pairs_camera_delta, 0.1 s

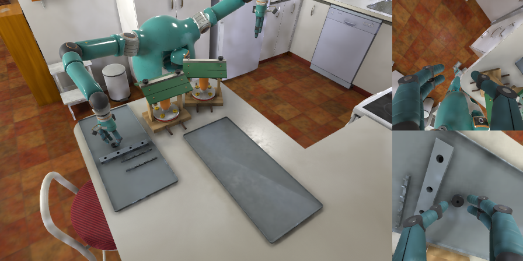R -385 51 1155, 1 72 69, -87 -34 36, 35, tips 0 -26 145, 12 25 146, -12 26 146. L 337 -541 1372, 1 72 69, -29 66 -69, 50, tips 0 34 146, 12 -33 146, -12 -33 146. Base. Camera 874, 0 -72 -69

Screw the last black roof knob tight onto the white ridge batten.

R: position x=+1 y=+12 z=+10 grip=+1 thumb thumb_x=+0 thumb_y=+0 thumb_z=+0 index index_x=+0 index_y=+0 index_z=-1 middle middle_x=+0 middle_y=+0 middle_z=+0 | L: position x=+0 y=+0 z=+0 grip=+1 thumb thumb_x=+0 thumb_y=+0 thumb_z=+0 index index_x=+0 index_y=+0 index_z=+0 middle middle_x=+0 middle_y=+0 middle_z=+0 | base forward=+0 left=+0 turn_left=+0.0
